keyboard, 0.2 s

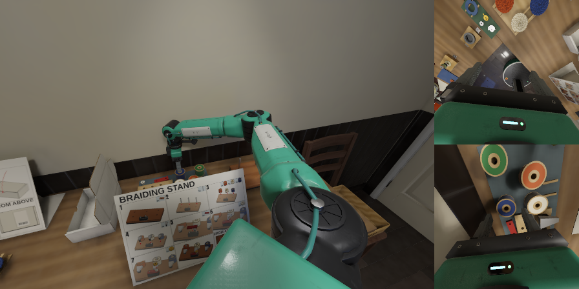R -194 587 650, 1 100 -1, 24 -1 -97, 66. L -656 307 -17, 0 100 0, 60 0 80, 110. Base. Head -53 35. Camera 683, 0 58 82, 100 0 0

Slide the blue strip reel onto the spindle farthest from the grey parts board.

R> a1 f4
